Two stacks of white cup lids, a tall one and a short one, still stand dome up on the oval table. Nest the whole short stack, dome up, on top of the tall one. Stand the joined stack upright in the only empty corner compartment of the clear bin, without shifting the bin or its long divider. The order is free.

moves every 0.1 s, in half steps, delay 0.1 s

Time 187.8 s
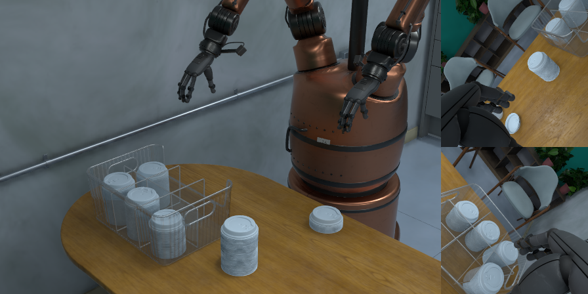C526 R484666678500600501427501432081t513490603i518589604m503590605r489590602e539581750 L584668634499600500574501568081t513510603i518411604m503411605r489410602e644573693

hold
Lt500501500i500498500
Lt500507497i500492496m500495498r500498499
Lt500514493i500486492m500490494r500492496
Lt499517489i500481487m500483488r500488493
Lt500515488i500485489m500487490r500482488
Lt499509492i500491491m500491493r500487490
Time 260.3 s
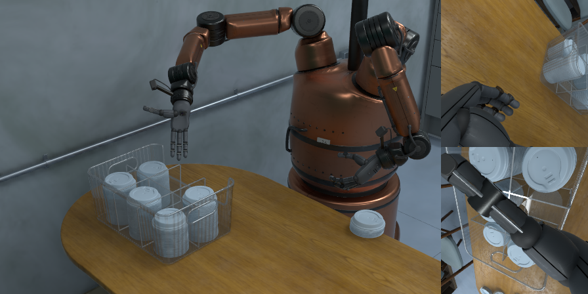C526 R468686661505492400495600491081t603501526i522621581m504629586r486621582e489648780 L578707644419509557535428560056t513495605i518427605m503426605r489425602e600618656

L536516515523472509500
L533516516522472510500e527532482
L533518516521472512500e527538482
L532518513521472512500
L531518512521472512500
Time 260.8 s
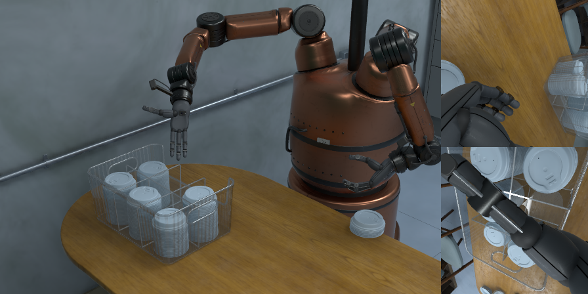C526 R467686661505491400495599491081t603501526i522621581m504629586r486621582e489649781 L587711647406489534528419552056t513495605i518427605m503426605r489425602e608626651

L531520512521472512500
L532520513521472512500
L532520510521472512500
L532522510520470514500e556538490
L532524510517470514500e569536492
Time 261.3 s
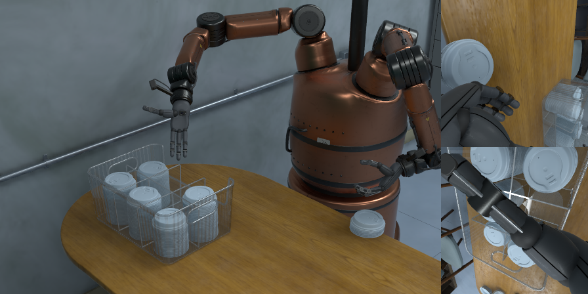C526 R467685661505491400495599491081t603501526i522621581m504629586r486621582e489648781 L596716649403474503525413542056t513495605i518427605m503426605r489425602e619637647

L533524509517472514500e576536497
L531522507517472514500e569532499
L525518506515476510500e560528505
L518512505511484508500e550516506
L510506502507492505500e531508505
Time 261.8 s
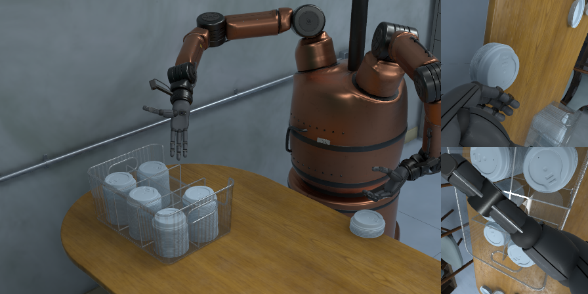C526 R468685661505491400495599491081t603501526i522621581m504629586r486621582e489648781 L604721650410464475526410535056t513495605i518427605m503426605r489425602e637646646

hold
hold
hold
L506506502500494503500
L515514503505486506500
L524520504509480511500e544534511
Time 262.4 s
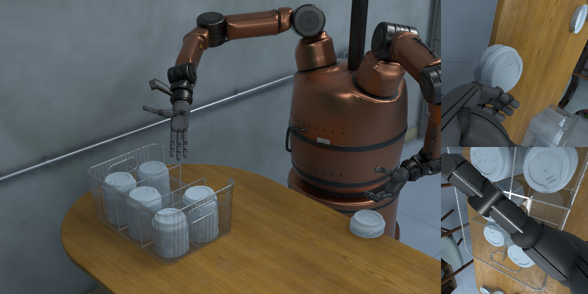C526 R467685661505491400495599491081t603501526i522621581m504629586r486621582e489648781 L605723650412463470526410534056t513495605i518427605m503426605r489425602e642648647

L530526506511474515500e567542520
L531530507513472516500e572544526
L531532505512472514500e561544528
L527536504511476512500e543546525
L519542504509482511500
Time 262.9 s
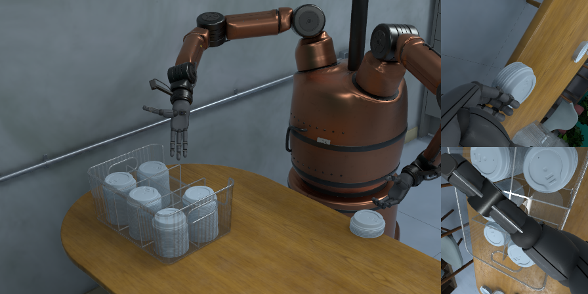C526 R468685661505491400495599491081t603501526i522621581m504629586r486621582e489648781 L612729651425457449530410531056t513495605i518427605m503426605r489425602e657659652

L512554501505490506500
L504560498
L492550490
L483534483
L476518478
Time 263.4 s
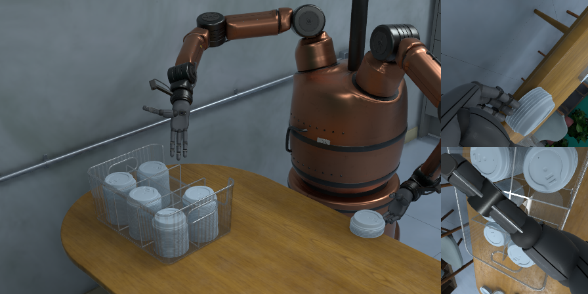C526 R468685661505491400495599491081t603501526i522621581m504629586r486621582e489648781 L616744650434456439533410530056t513495605i518427605m503426605r489425602e660673657

L474506477
L478500480
L483500483
L490500490
hold
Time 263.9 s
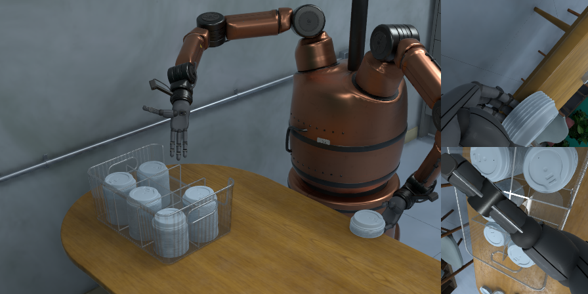C526 R467685661505491400495599491081t603501526i522621581m504629586r486621582e489648781 L610746644434456439533410530056t513495605i518427605m503426605r489425602e656674656

hold
hold
Lt500495500i500505500m500505500r500506500
L500498500
L498496499t500495500i500505500m500505500r500505500
Lt500496500i500505500m500505500r500505500
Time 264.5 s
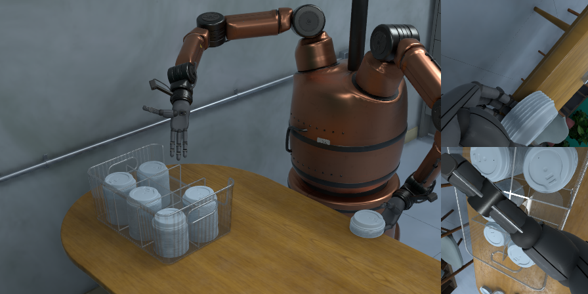C526 R467685661505491400495599491081t603501526i522621581m504629586r486621582e489648781 L609746644434456439532410530048t513491605i518431605m503430605r489430602e656673656

L498498499t500496500i500504500m500504500
L498498499t500498500i500501500m500501500
L498496499t500493500i500504500m500502500
L498496499t500498500i500502500m500501500
L498496496t500493499i500505499m500503499
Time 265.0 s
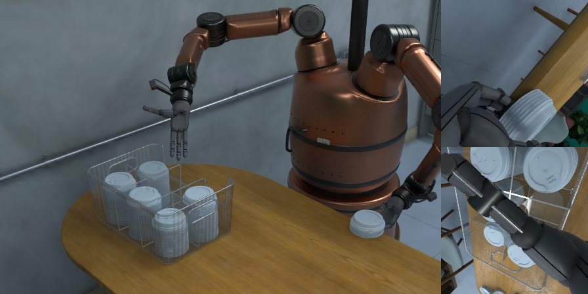C526 R467685661505491400495599491081t603501526i522621581m504629586r486621582e489648781 L609745644434456439532410530038t513485605i518436605m503435605r489434602e656673656

L498496496t500501500i500499500m500501500
L495496497
L493496495
L495496494t500502500m500499500
L495496494
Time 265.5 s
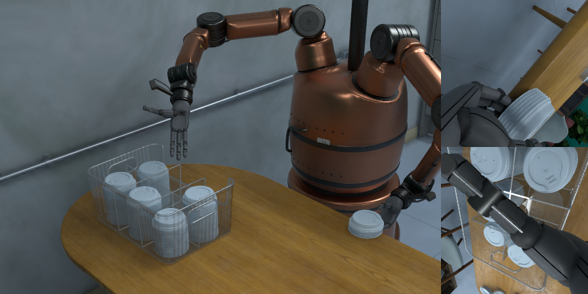C526 R467685661505491400495599491081t603501526i522621581m504629586r486621582e489648781 L607744642434456439533410530037t513485605i518436605m503436605r489434602e655672655

L495498494
hold
L497498498
hold
Lm500499501
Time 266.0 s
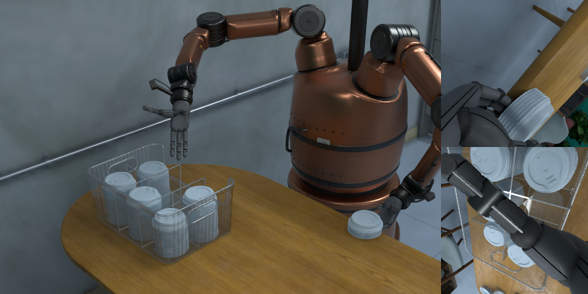C526 R468685661505491400495599491081t603501526i522621581m504629586r486621582e489648781 L606744642434456439532410529038t513486604i518436605m503436605r489434602e655671655

hold
L498498499
R500500500 L502498501m500498501
L504498505
L507498507
L509500509
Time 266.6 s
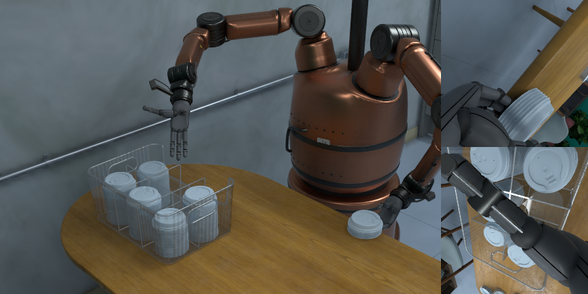C526 R467685661505491400495599491081t603501526i522621581m504629586r486621582e489649781 L607744642434456439532410530038t513486604i518436605m503435606r489434602e655671655

L509500509m500500499
L507500507
L504500505
L503500502
L502502501
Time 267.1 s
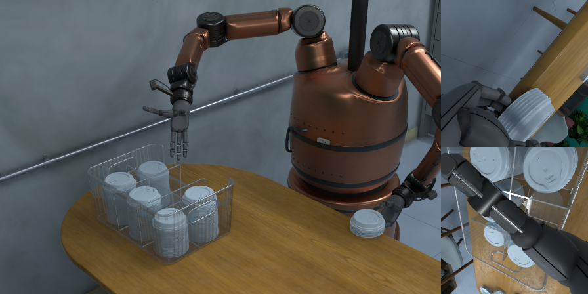C526 R468686661505491400495599491081t603501526i522621581m504629586r486621582e489649781 L609744644434456439532410530038t513486604i518435605m503435605r489434602e656672655

L500506500
hold
L498502499
L497500498501500498500e491496496
L496498495502500497500
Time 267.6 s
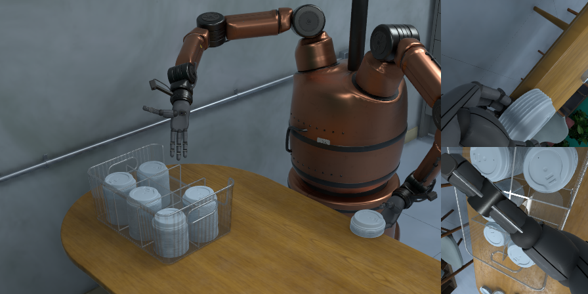C526 R468686661505491400495599491081t603501526i522621581m504629586r486621582e489649781 L609745644434456439532410530038t513486604i518435605m503435605r489434602e656673656

L495496494503500495500
L495496494503500495500
L495496497502500497500
L497496498502500497500
hold
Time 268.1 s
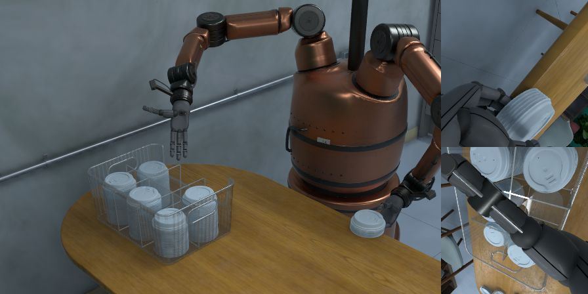C526 R467686661505491400495599491081t603501526i522621581m504629586r486621582e489648781 L607745642433460438529408527038t513486604i518435605m503435605r489434602e654670654

hold
hold
L500502500
L502504501
L500502500
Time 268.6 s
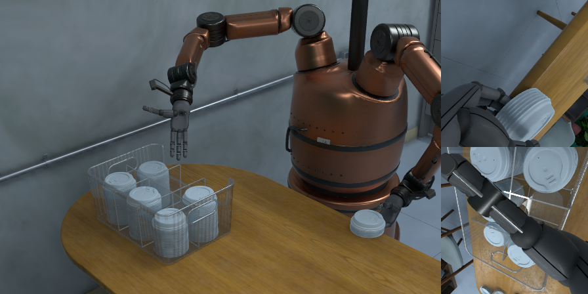C526 R468686661505491400495599491081t603501526i522621581m504629586r486621582e489648781 L607745642432461438528408527038t513486604i518435605m503435605r489434602e654669654

hold
L497500498
hold
L498498499
hold
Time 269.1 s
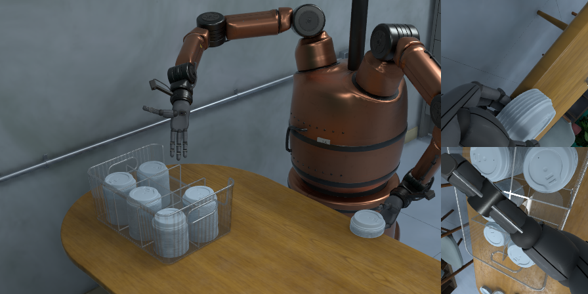C526 R468686661505491400495599491081t603501526i522621581m504629586r486621582e489648781 L607745642432461438528408527038t513486604i518435605m503435605r489434602e654669654

hold
hold
L500500500503500500500t500495500i500505500m500504500r500505500
L500498500505500496500
L500498500503500495500i500505500m500504500r500505500
L498498499503500495500t500496500i500505500m500504500r500505500
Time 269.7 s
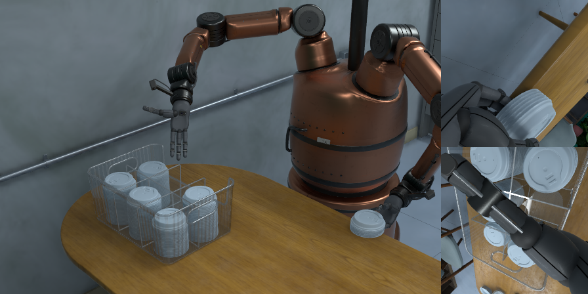C526 R468686661505491400495599491081t603501526i522621581m504629586r486621582e489648781 L607745642432463437527407525032t513483604i518439605m503438605r489438602e654668653

Lt500496500i500505500m500504500r500505500
L500498500504500498500t500501500i500500499m500504500r500505500
Li500499500m500505500r500505500
L500500500500500500500m500505500r500499500
Lt500498500m500499500r501500500
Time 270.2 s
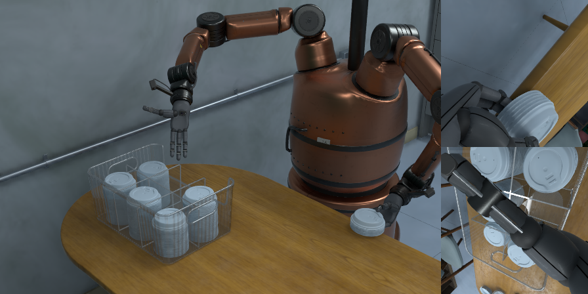C526 R468686661505491400495599491081t603501526i522621581m504629586r486621582e489648781 L606745641431467436524406522028t513482605i518441605m503443605r489445602e653666652

Lt500492499i500503500m500499500r500501500
L500498500t501490498i500504499m500500499r500501500
Li500505499m500503499r500501500
Lm500504499r500502500
Lt500494499
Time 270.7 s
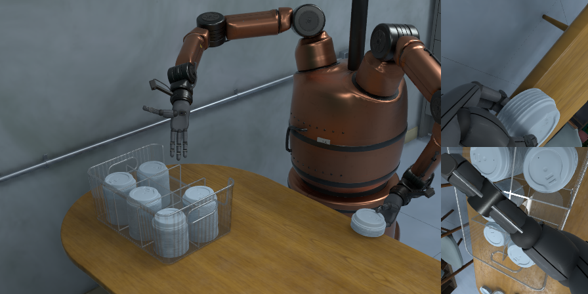C526 R468686661505491400495599491081t603501526i522621581m504629586r486621582e489648781 L606745641431467436524406522025t513479604i518442605m503443605r489444602e653666653

Lt500493499r500502499
Lr500502499
hold
Lr500501500
hold
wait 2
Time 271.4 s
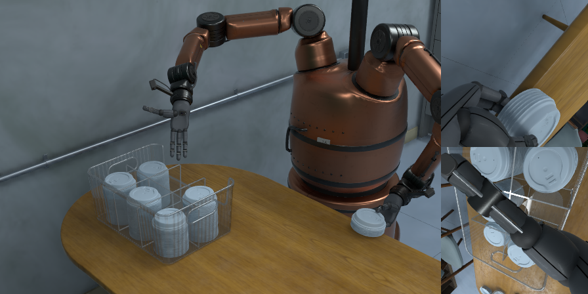C526 R468686661505491400495599491081t603501526i522621581m504629586r486621582e489648781 L606745641431467436524406522025t513480604i518442605m503444605r489446602e653666653

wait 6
Lt499493499
hold
hold
hold
hold
hold
Lt500493498
hold
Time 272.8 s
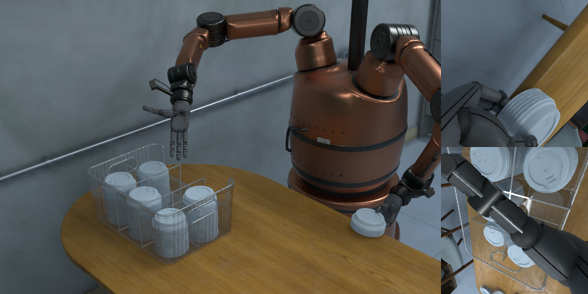C526 R468686661505491400495599491081t603501526i522621581m504629586r486621582e489648781 L606745641431467436524406522025t512480605i518442605m503444605r489446602e653666653

hold
Lt500493499
Lr501502499
hold
hold
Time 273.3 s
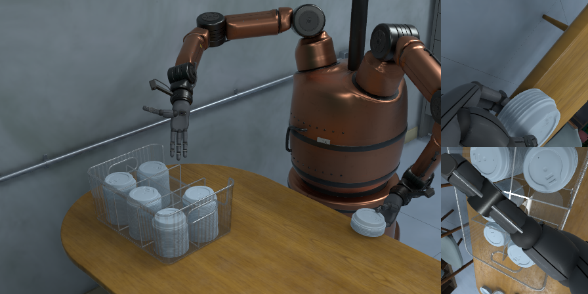C526 R468686661505491400495599491081t603501526i522621581m504629586r486621582e489648781 L606745641431467436524406522025t512480604i518442605m503444605r490446602e653666653

Lr500501500
Lr499500500
Lr500501500
hold
hold
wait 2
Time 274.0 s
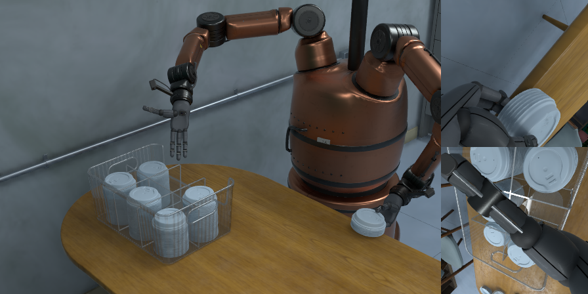C526 R468686661505491400495599491081t603501526i522621581m504629586r486621582e489648781 L606745641431467436524406522025t513480605i518442605m503444605r490446602e653666653

L500492500
L500482500
L497466500
L493454503
L483450503501498498500t501493499
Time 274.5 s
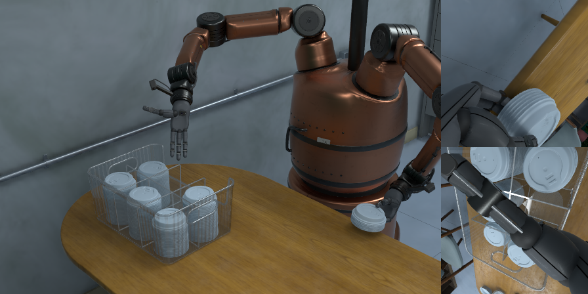C526 R468686661505491400495599491081t603501526i522621581m504629586r486621582e489648781 L606740641431467436524406522025t513480605i518442605m503444605r490446602e654662652

L468450504502498497500e479454485
L444452507502498494500
L425454509504498491500
L416454512507496490500t500493498
L410454513506496492500
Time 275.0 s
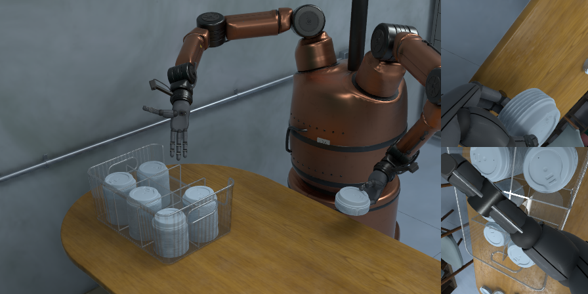C526 R468686661505491400495599491081t603501526i522621581m504629586r486621582e489649781 L592727643431473433518404520025t513480605i518442605m503444605r490446602e647651648

L409454512504496491500
L412454511505496489500t499493499e426460494
L410454513507496490500
L409454512507496490500
L412456511507496490500
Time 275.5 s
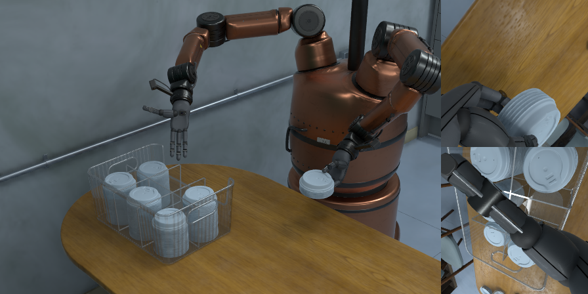C526 R467686661505491400495599491081t603501526i522621581m504629586r486621582e489648781 L567714647431484429508401515025t513480605i518442605m503444605r490446602e629640646

L412456511507496490500
L410454510505494489500
L410454510505494489500
L408458509507496490500
L408464506507496490500
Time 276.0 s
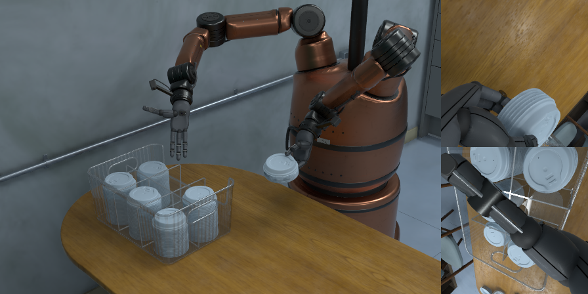C526 R467686661505491400495599491081t603501526i522621581m504629586r486621582e489648781 L542702650433495426498400509025t513480605i518442605m503444605r490446602e610628650

L410470500505496493500
L410478496502498497500
L411488491
L413496488
L413500485t500493499
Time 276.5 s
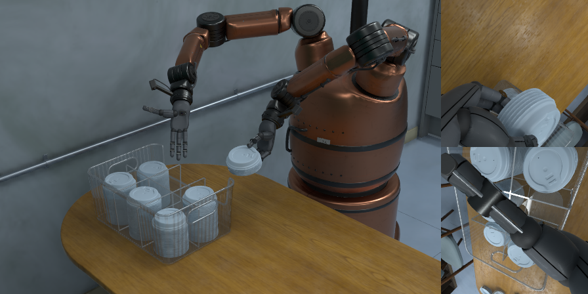C526 R467686661505491400495599491081t603501526i522621581m504629586r486621582e489648781 L519697649435500424493400506025t513480605i518442605m503444605r490446602e595624656

L417502483m501503499
L428506484
L441512486
L459520486
L472524488
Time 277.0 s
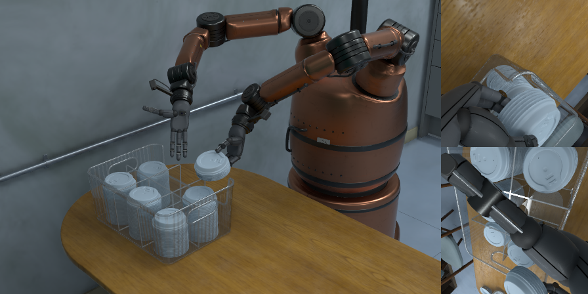C526 R467686661505491400495599491081t603501526i522621581m504629586r486621582e489648781 L498698645435500424493400506025t513480605i518442605m504444605r490446602e583631661

L482520490
L490516493
hold
hold
hold
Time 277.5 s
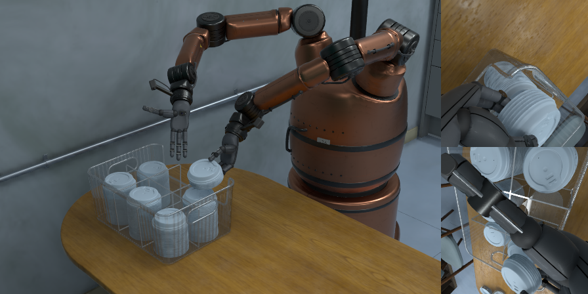C526 R467686661505491400495599491081t603501526i522621581m504629586r486621582e489648781 L493704642435500424493400506025t513480605i518442605m504444605r490446602e579636663

hold
L500500500t501492498
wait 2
L500506500t500493499
L498514499
L497518498
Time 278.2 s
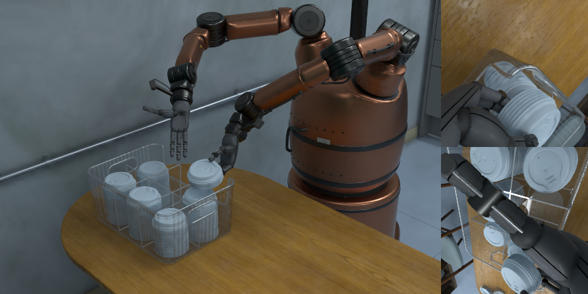C526 R467686661505491400495599491081t603501526i522621581m504629586r486621582e489648781 L493704642435500424493400506024t513480604i518442605m504444605r490446602e579637663

L497518500
L499514502
L500510500
L500508500
L500504500
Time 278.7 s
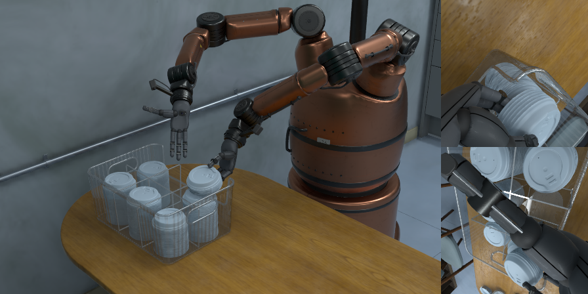C526 R467686661505491400495599491081t603501526i522621581m504629586r486621582e489648781 L492709642435500424493400506024t513480605i518442605m504444605r490446602e578640663

hold
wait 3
Lt499493498
hold
hold
hold
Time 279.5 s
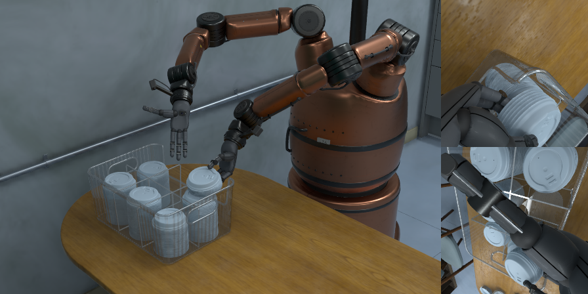C526 R467686661505491400495599491081t603501526i522621581m504629586r486621582e489648781 L492709642435500424493400506024t513480604i518442605m504444605r490446602e578640664

Lt500493499m499503499
hold
hold
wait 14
L501494498508498499500t500495499i500503499
L502490497517496500500t500498500i500501500m500501500r500501500
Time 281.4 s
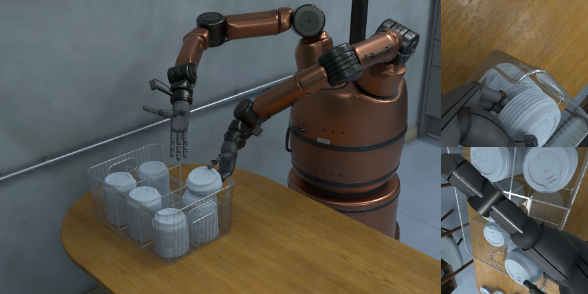C526 R467686661505491400495599491081t603501526i522621581m504629586r486621582e489648781 L492709642435500424493400506024t513480605i518442605m503444605r490446602e578640664

L502488497519496501500t500501500i500499500m500499500r500499500
L501488496520496499500t500503500i500496500m500496500r500496500
L499486494517496497500t500505500i500495500m500494500r500494500
L499488494512496494500t500515500i500484500m500483500r500484500
L499490494511498491500t500522500i500478500m500477500r500476500
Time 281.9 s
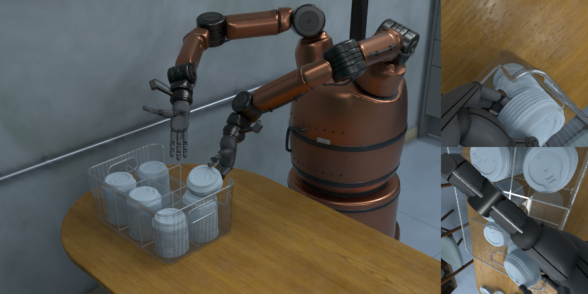C526 R467686661505491400495599491081t603501526i522621581m504629586r486621582e489648781 L492707641438512423492401491029t513482605i518440605m503441605r490444602e581637662

L499492494511498491500t500518500r500479500
L499492494511498491500t500510499
L498494496511500491500
L496494495511500491500r500498500
L496494495511500491500
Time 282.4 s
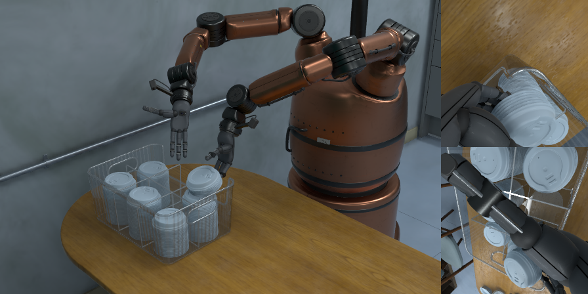C526 R467686661505491400495599491081t603501526i522621581m504629586r486621582e489648781 L492705639441527424483404479074t513504605i518417605m503418605r490418602e580635662

hold
hold
L500500500
hold
L500498500501500498500t500505499i500495499m501494500r500494500
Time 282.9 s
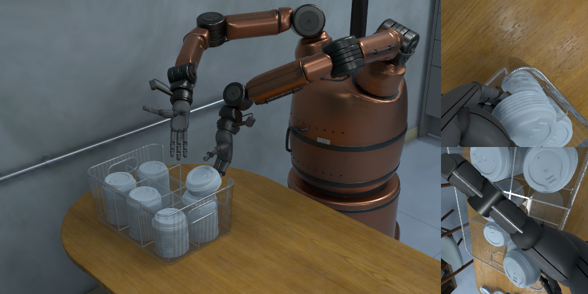C526 R467686661505491400495599491081t603501526i522621581m504629586r486621582e489648781 L492705639442533425479406474074t513504604i518417605m503418605r490417602e580635663

L500496497505500496500t500514495i500483492m501482493r500482493
L498494496509500494500t500522490i500477487m500477489r500479490
L497494493511500491500t500519488
L496494492511500491500t499512491m500490493r500490493
L493496493510500492500m500496497
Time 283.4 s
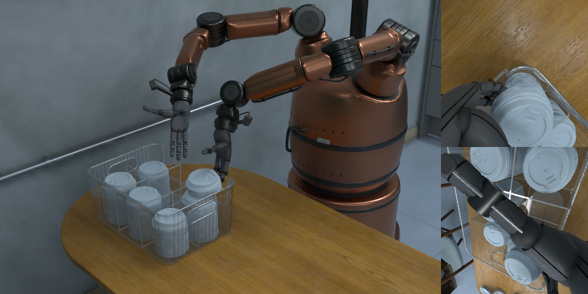C526 R467686661505491400495599491081t603501526i522621581m504629586r486621582e489648781 L491704638444542428474409467081t513526594i518395594m503395595r490396593e579635663

L495496494508500496500t500501499
L497496493
L497494490
L496494492
L495494494
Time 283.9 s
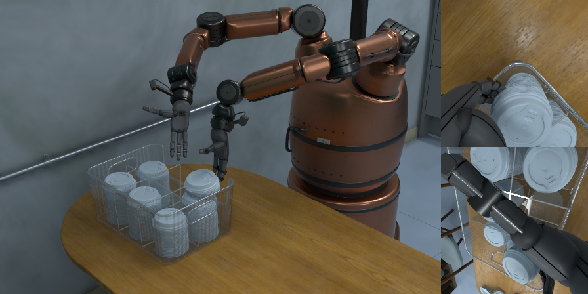C526 R468686661505491400495599491081t603501526i522621581m504629586r486621582e489648781 L490703636446547430471412463081t513528592i518393592m503392593r490392590e578637664

L495496494
L495496497
L497496498
hold
hold
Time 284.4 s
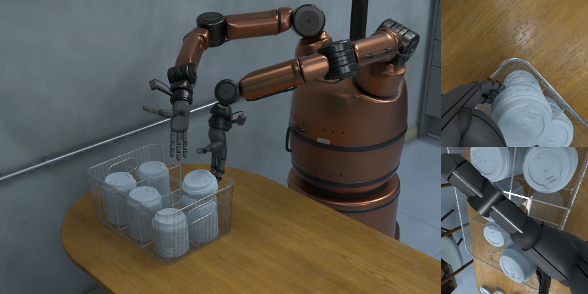C526 R467686661505491400495599491081t603501526i522621581m504629586r486621582e489648781 L488703635446547430472412463081t513528592i518393592m503392593r490392590e576637665

L500504500501500498500
L500508500502500497500
L500510500505500496500
L500510500508500496500
L498510499509500494500
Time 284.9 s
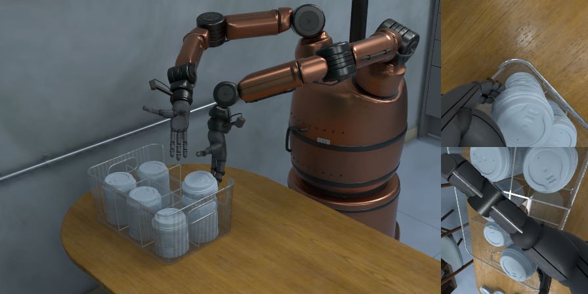C526 R467686661505491400495599491081t603501526i522621581m504629586r486621582e489648781 L488704635447549431470413461081t513528592i518393592m503392593r490392590e575639666

L498510499507500493500
L500510497507500493500
L501508498509500494500
L502506501509500494500
L502506504506500495500
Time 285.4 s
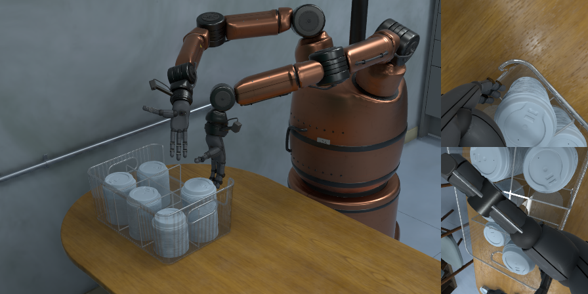C526 R467686661505491400495599491081t603501526i522621581m504629586r486621582e489648781 L488708634450558436465419454081t513528592i518393592m503392593r490392590e572643669

L502506504
L503502502501498498500
hold
hold
hold
R504492505 L508496510499502502500
